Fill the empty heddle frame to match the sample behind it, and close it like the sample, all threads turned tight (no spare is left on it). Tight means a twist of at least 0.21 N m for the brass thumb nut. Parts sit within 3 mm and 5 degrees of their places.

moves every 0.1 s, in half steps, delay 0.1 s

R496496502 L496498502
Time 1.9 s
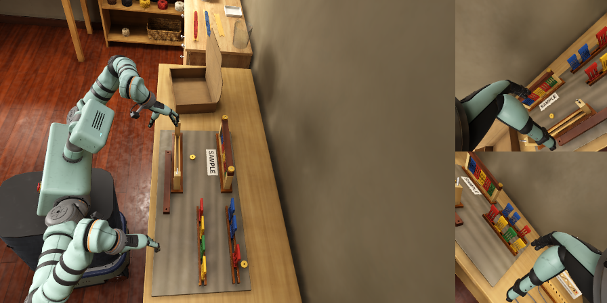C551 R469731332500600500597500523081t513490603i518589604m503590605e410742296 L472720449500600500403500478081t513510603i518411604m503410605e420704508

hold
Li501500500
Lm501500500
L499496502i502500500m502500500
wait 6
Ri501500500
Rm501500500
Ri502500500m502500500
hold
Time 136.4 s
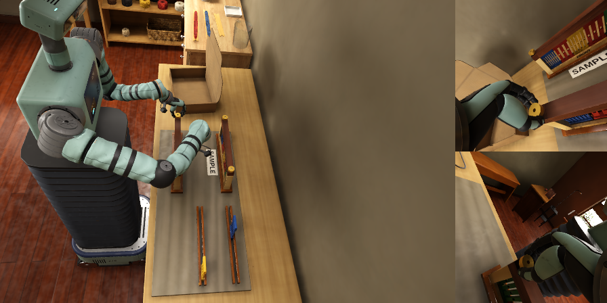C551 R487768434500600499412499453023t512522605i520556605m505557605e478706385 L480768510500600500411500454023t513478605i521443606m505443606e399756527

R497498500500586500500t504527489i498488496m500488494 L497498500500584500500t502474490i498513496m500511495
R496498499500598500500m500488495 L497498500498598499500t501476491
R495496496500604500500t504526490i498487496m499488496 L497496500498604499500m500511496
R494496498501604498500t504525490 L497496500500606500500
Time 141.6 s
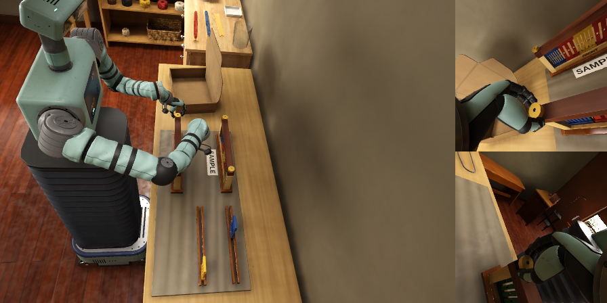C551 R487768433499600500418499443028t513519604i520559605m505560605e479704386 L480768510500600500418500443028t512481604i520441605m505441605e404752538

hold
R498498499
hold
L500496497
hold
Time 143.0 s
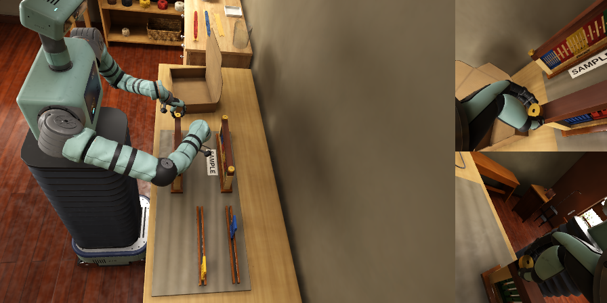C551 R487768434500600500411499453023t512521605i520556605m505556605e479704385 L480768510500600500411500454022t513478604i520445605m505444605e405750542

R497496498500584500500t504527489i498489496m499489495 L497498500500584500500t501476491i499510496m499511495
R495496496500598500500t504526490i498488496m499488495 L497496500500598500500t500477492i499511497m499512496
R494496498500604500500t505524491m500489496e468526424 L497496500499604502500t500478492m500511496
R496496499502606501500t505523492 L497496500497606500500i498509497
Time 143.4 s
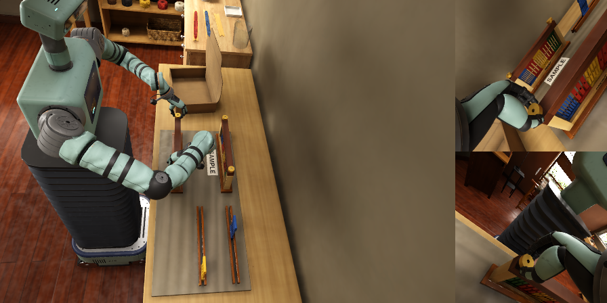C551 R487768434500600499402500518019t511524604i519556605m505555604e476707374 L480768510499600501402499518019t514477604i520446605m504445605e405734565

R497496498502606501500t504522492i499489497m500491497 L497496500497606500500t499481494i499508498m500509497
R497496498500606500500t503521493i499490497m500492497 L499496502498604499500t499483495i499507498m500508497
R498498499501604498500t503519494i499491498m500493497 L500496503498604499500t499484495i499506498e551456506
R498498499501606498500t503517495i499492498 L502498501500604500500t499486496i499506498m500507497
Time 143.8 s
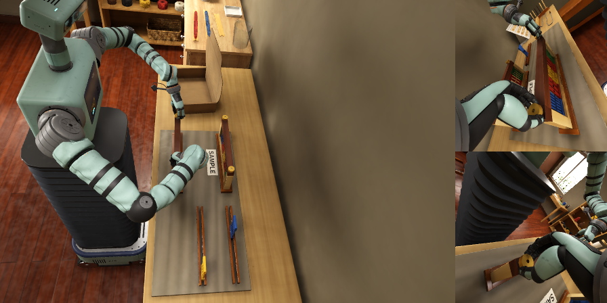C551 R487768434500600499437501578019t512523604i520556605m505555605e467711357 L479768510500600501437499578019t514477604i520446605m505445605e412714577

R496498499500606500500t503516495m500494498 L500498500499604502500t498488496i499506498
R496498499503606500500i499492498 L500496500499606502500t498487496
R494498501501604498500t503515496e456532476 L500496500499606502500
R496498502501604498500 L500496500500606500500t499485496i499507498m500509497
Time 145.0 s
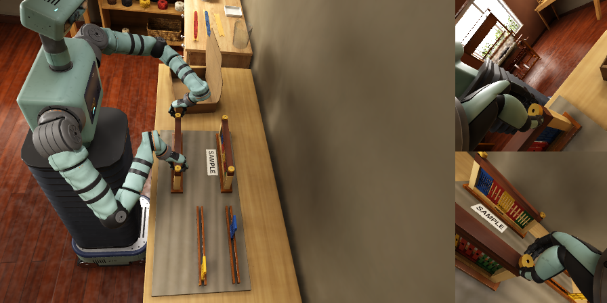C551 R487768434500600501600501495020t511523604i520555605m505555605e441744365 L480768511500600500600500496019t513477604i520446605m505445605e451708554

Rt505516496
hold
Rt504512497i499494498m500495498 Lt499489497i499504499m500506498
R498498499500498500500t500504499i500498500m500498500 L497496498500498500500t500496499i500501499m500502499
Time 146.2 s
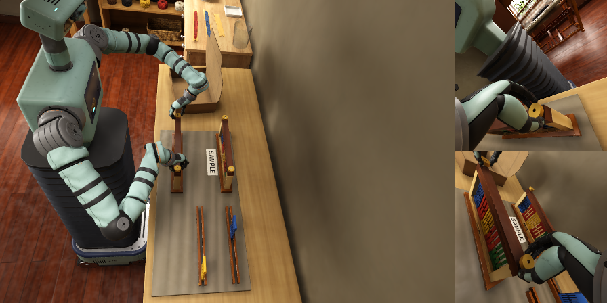C551 R487768434500600499583500556027t512519605i520559605m505559605e449727349 L480768510500600500583500556027t513481604i520442605m505441605e443711561

R497496498502400501500t501500500 L496498502500402500500
R498496499502400501500 L497498500498402499500i500499500
R501496498502402501500e545454520 L498498499500402497500
R501496498502402501500 L497496500500402497500e431500533
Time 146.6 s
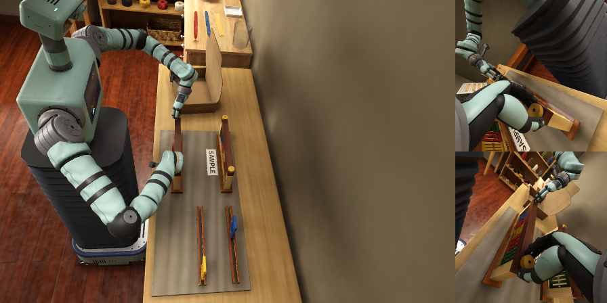C551 R487768433501600499513501599027t512519605i520559605m505559605e458710344 L480768510500600501512499599027t513481604i520441605m505441605e428712571

R500494500500400503500 L497496500498402499500
R497496500500400503500 L497498498498402499500e448506518
R497496500502400501500 L495498496498402499500
R498496499500400500500 L495498496500402500500
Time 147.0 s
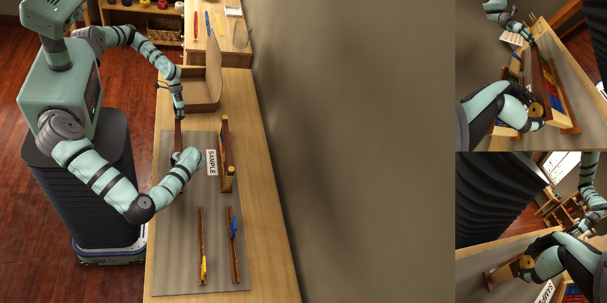C551 R487768433500600500441500581027t512519605i520559605m505559605e467707354 L480768511499600501441499580028t513481604i520441605m505441605e414712577

R500496500500400500500 L498496496501402498500e465570470
R500498500500402500500 L500496497501402498500
R498498499498402499500 L498496499501400498500
R498498499498400499500 L500498497502400497500
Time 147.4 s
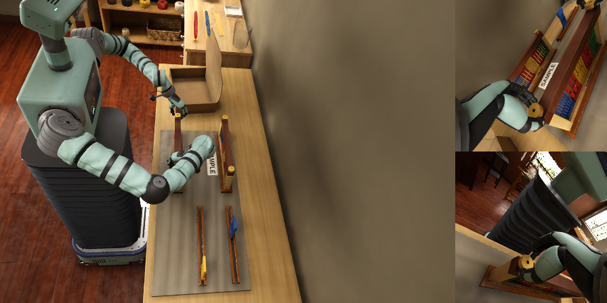C551 R487768434499600501402499518027t513519605i520559605m505559605e475706370 L479768510498600499402499518028t513481604i520441605m505441605e407725571

R498498499498404499500 L500496497502404497500
R498498499497416498500 L498496496503416500500
R498498499498434499500 L497496498503434500500
R498498499498462499500 L497496498503462500500
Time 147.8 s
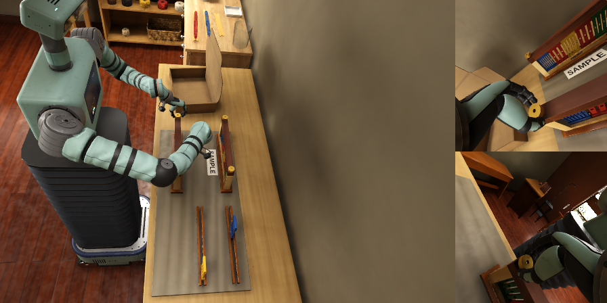C551 R487768434499600500412499452028t513519605i520559605m505559605e479704384 L480768510500600499412499452028t513481604i520441605m505441605e407745551

hold
hold
Rt500504500i500497500m500497500 Lt500497500i500502500m500503500
R498496499501504498500t500506500i500495500m500495500 L498498499502502501500t500495500i500504500m500505500
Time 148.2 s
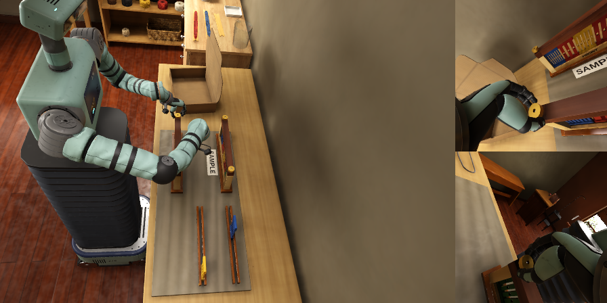C551 R487768434500600499418499443027t513519605i520559605m505559605e479703387 L480768510500600500418500443028t513481604i520441605m505441605e407750543

R498496499501510498500t500502500i499500500m500499500 L497498498500510500500
R497498498500518500500t501509498i499498499m500498499 L497498498500520500500t500499500i500501501m500501500
R497498498500540500500t502518494i499493498m500493497 L498498499500540500500t501489497i499503499m500506497
R498498499500564500500t502523492i499490497m500491496 L498498499500564500500t502478493i498509497m499511495
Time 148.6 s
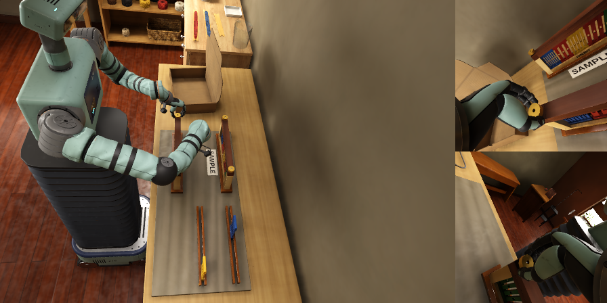C551 R487768434500600500412500453022t512522605i520556605m505557605e479703385 L480768510499600500412500453023t513479605i521444606m505444606e407748546

R497498498500584500500t503521492m499491496 L498496499500586500500t502474490i498511496m499513494
R496496499500598500500t502518494m499490497 L498496499500600500500t502476491m500512495
R496496499502604501500t502515495i499493498m500492497 L497496498498604499500t501476491
R496498499502604501500t501515496m500493498 L496496499497606500500i499511497
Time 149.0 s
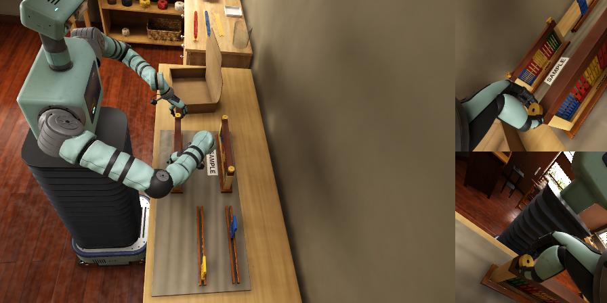C551 R487768434500600499402500519020t513523604i520555605m505556605e477705375 L480768510499600501402499519020t514477604i520445605m505445605e407730568

R497498498500604500500t501515496i499494499 L496496499499606502500t501478492i499510497m499511496
R498498499501604498500t501514496 L498496499498602499500t502479493i499509497m499511496
R498498499501604498500 L502496501498602499500t502481494i499508498m500510497e549458502
R498498499501604498500 L500496500500604500500t501482495
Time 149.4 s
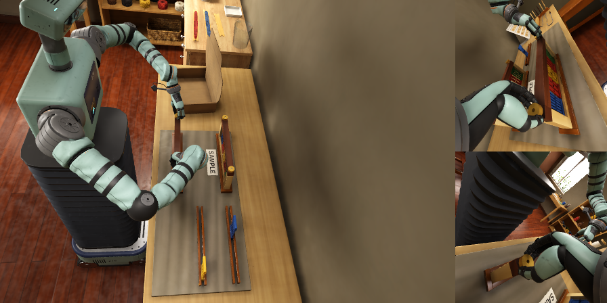C551 R487768433500600499446501584020t513523604i520555605m505556605e468708357 L479768510500600501445499583020t513477604i520444605m505445605e414710578

R497498500500604500500t501516495i499493498m500492497 L498496499499606502500t500484495i498508498m500509497
R497500500500604500500t502517495e464506462 L498496499499606502500t500485495
R496500499501602498500t502516495 L498496499500606500500t500487496i499507498m500509497
R496500502501602498500 L496496499500606500500
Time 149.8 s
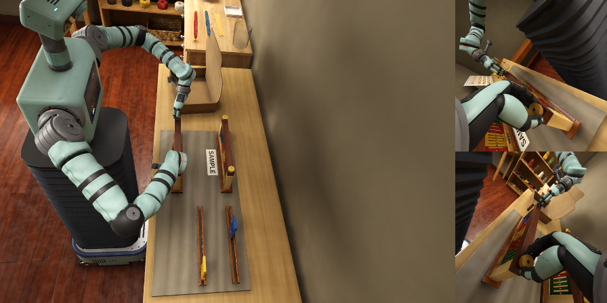C551 R487768434499600499523501597020t512524604i520555605m506556605e460707345 L480768511500600500522500598020t513477604i520444605m505445606e427709573

R499498502501606498500 L498496499500606500500
R500498500500608497500 L498496499502604501500
R500498500498606499500 L497496500503604500500
R500498500498602499500 L497496500501602498500
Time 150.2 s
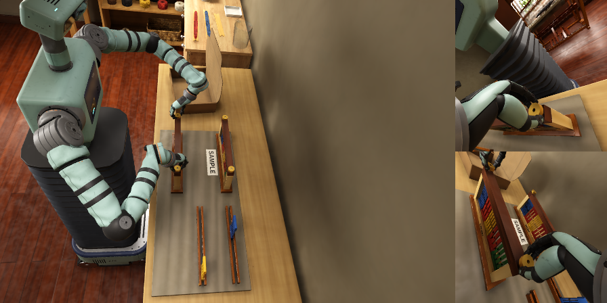C551 R487768434499600501586500551020t513523604i520555605m506556605e451722347 L480768510500600499586501552020t513477604i520444605m506445606e443709563

R500498500497588498500 L497496500501586498500t499489497i499504499m499507497
R498498499497568498500 L498496499503566500500t499490497m499506497
R497498500497538498500t501514496i498494498m499494498 L498496499502538501500t500490498i499503500m500505498
Rt501511497i499496499m499495498 Li499503499
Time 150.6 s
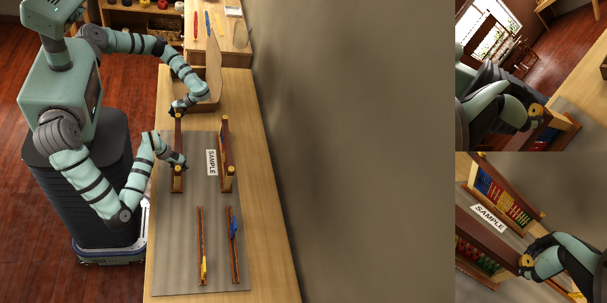C551 R487768434500600501600500494020t513523604i520555605m506556605e445740363 L480768510500600500600500494021t513478604i520444605m505445605e452707554

Lt500488497i499505499m500506498
Ri499495499
Rt501509498i499496499m500496499 Lt500492498i500503499m500505498
R498496499500498500500t500503500i500499500m500498500 L497496500501498498500t500497500i500501500m500502500
R498496499500494500500t500499500i500501500m500501500 L497496500501494498500t500501500i500499500m500499500
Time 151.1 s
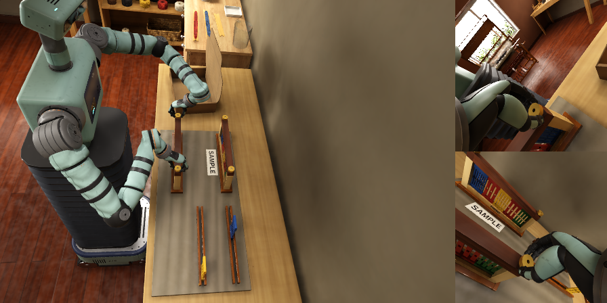C551 R487768434501600500600499492020t513523604i520555605m505556605e444741365 L480768510499600500600500492021t513478604i520444605m505445605e453706553

R497498498500482500500t500499500m500501500 L498496499500482500500t500501500i500498500m500499500
R498498499500466500500t500499500i500502500m500502500 L498498499500466500500t500502500i500498500m500498500
R498498499500438500500t500499500i500502500m500502500 L497498500500438500500t500502500i500497500m500498500
R498498499502414501500 L496496499498414499500i500499500
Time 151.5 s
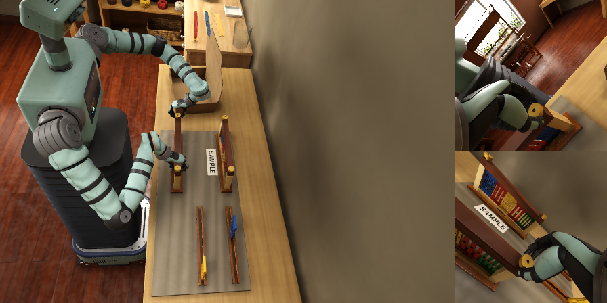C551 R487768434501600500600499507024t513521605i520557605m505558605e446737360 L480768511500600500600500507025t512480605i520442605m505443606e451707555

R496496499500402503500 L496496499498404499500i500499500m500498500
R496496499502400501500t500499500 L497498500500400500500e440518547
R496498499502400501500 L497498500500400500500
R497496500502398501500 L497498500498402499500m500500499
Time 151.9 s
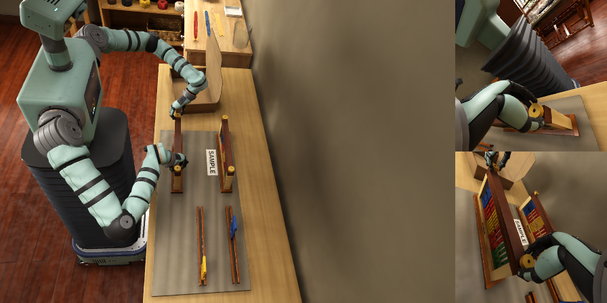C551 R487768434500600499578501563026t513520605i520559605m505559605e453719346 L480768510500600500577500563028t512481605i520441605m505441606e440709565

R498494499502400501500 L497498500498402499500
R501494498502402501500e542452520 L497498500498402499500
R501496498502402501500 L498498499498402499500
R500496500503400502500i500501500 L497496498498400499500
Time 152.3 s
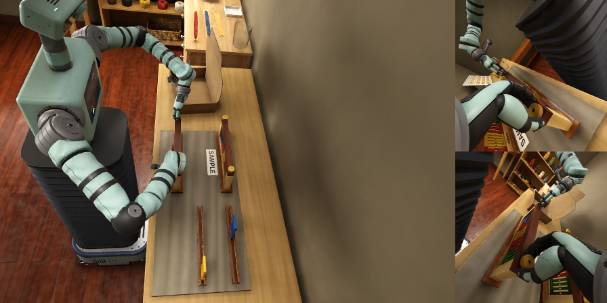C551 R487768433501600499504501600027t513519605i520559605m505560605e462704346 L480768511500600501503499600028t512481605i520441605m505441605e425709574

R499494502500400503500 L497496498498402499500
R497494500500402500500 L495498496500404500500e457522507
R498498499500402500500 L495498496500404500500
R500498500499400502500 L500496497500402497500
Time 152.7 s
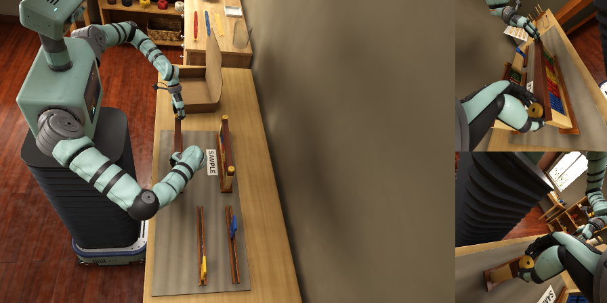C551 R487768434500600500434500575028t513519605i520559605m505559605e470705358 L479768510499600501434499575028t512481605i520441605m505441605e414710578

R500496500500400500500t499500500 L501496498501400496500
R498498499498402499500 L498496499501398498500
R498498499498402499500 L500496497501400498500e498602420
R498498499498404499500 L500496497504404498500
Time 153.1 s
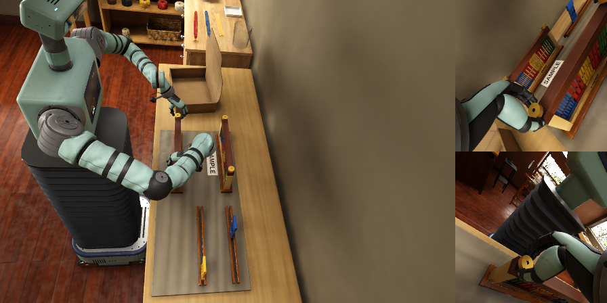C551 R487768434499600501400499509028t513519605i520560605m505559605e477704374 L480768510499600499400499508028t512481605i520441605m505441605e409726570

R500498497497416498500 L497496498503416500500
R500498497498434499500 L497496498503434500500
R498498499498462499500 L497498498504462501500
hold
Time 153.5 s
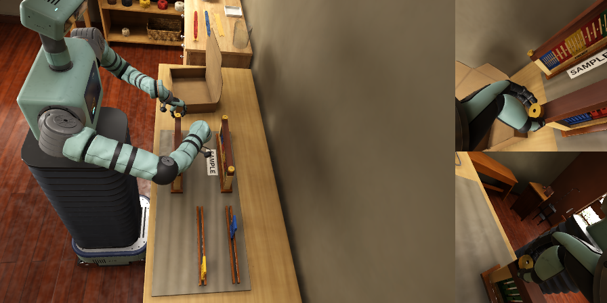C551 R487768434499600500415499448028t512519605i520560605m505559605e480702386 L480768511500600499415499447028t512481605i520441605m505441605e409746549

hold
hold
Rt500504500i500497500m500497500 Lt500496500i500503500m500502500
R498498499500502500500t500506500i500495500m500495500 L498496499500504500500t500494500i500505500m500504500
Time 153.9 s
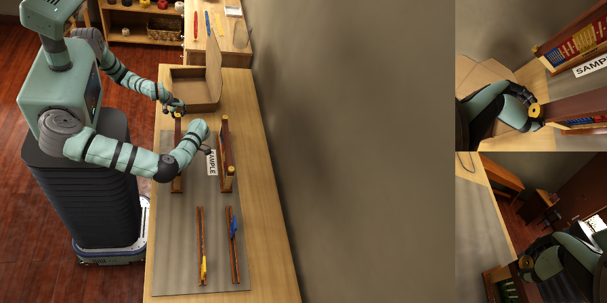C551 R487768434500600499418499443028t512519605i520560605m505559605e480702387 L480768510499600500418500443028t512481605i520441605m505441605e409748546

R498498499500510500500i500495500 L497496498500510500500i500505500m500504500
R496496499500520500500t501506498i499499499m500498499 L497498498500518500500t501495499i500502500m500501500
R496496499501540498500t502515495i499495498m500494497 L498498499500540500500t501484495i499508498m500506498e509450570
R497498498501564498500t503521493i499493498m500491496 L498498499498564499500t502475491i498512496m500510496
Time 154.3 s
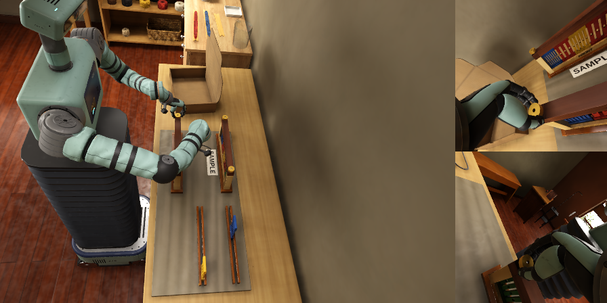C551 R487768434500600499413499450022t512522605i520556605m505557606e480702386 L480768510499600500414500449023t513478605i520443606m505443605e409746549

R498498499500584500500t502520493i499492498 L497496500498586499500t501479492i498510496
R496496499500598500500t502521492i499492497m500490496 L497496500500600500500t501480493i498511497m500511496
R496496499500604500500t502520493 L497496500500604500500t500481493i499510497m500510496
R496496499502604501500i499492498m499491496 L496496499499606502500t500482494
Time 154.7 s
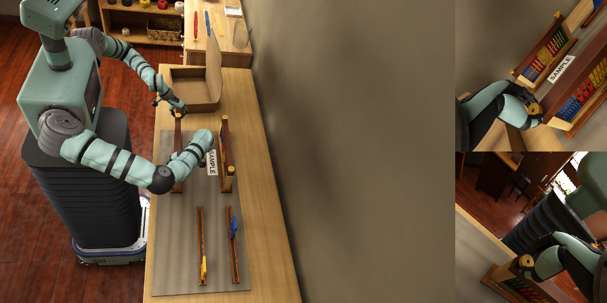C551 R487768434500600499400500509020t513524604i520555605m505556605e477704375 L480768510500600501400500509019t514476604i520445605m505444605e410726570

R497496498503604500500 L497498500499606502500i499508497m500509497
R498496499501604498500e460500421 L499496502497604500500t500483495i498507498m500508497
R498498499500604500500 L502496501497602500500t500484495e548458500
R497498500500604500500t501518494i498493498m500491497 L502496501497604500500i499507498
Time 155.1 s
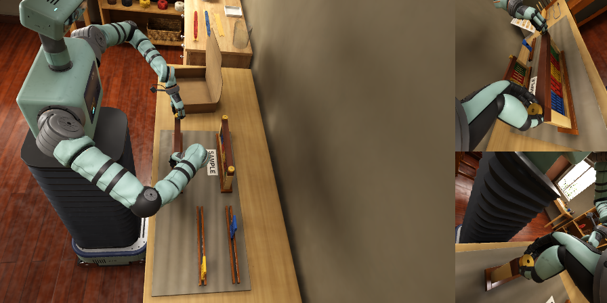C551 R487768433500600499438501578019t513524604i521555605m505557605e469705357 L479768510500600501437499578019t514476604i520446605m505444605e416706579

R497498500500604500500 L500496500497606500500t499485496m500508498
R497498500501604498500e468500460 L500496500499606502500
R494498501501602498500 L498496499500606500500
R497498500501604498500 L500496497500606500500t499486496i498506498m500508497
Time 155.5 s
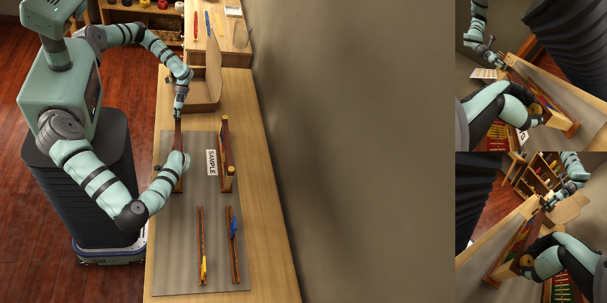C551 R487768434499600499513501599019t512524604i520555605m505557605e462703345 L479768511500600500512500599019t513476604i521445605m505443605e428706574

R500498500500606497500 L500496497500604500500t499487496
R500498500500606497500 L500496497500604500500t499488497i499505499m500507498
R500498500500606497500 L498496496502606501500m500506498
R500498500500602497500 L498496496503604500500
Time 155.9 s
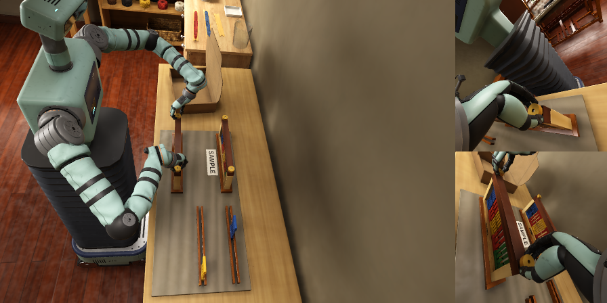C551 R487768434499600500580501560019t512524604i520555605m505557605e454719346 L480768511501600499580500560020t513476605i520445605m505444605e443707563

R501496498497588498500 L500496497503588500500t499488497
R501496498497568498500 L500496497502568501500t499489497i499504499
R498496499497538498500 L497496498500538500500t499490497m500505498
Lt499491497i499503499m500504498
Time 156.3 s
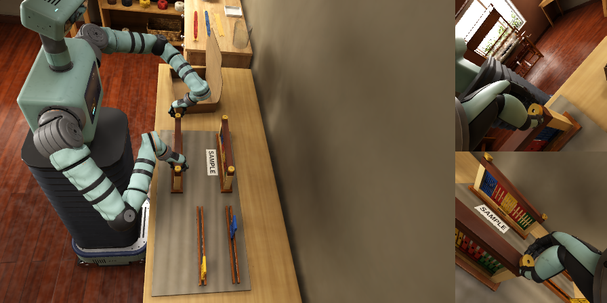C551 R487768434500600501600500498020t513524604i520555605m505556605e449736361 L480768511500600499600500498020t513477605i520446605m505444605e453705554

Lt499493498i500502499
Rt502517495
Lt499489497i499503499
Lt499488497i499504499m500506498
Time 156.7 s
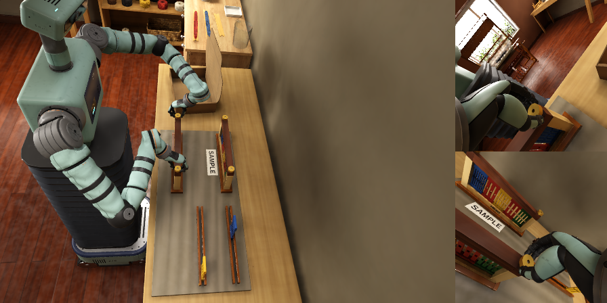C551 R487768434500600500600500492020t513524604i520555605m505556605e448738363 L480768511500600499600500493020t513477604i520445605m505444605e453705554

Lt499487497i499505499
Rt501517494i499494498m500492497 L497494498500502500500
Rt501516495
Lt499487496
Rt501517495 Lm500507498
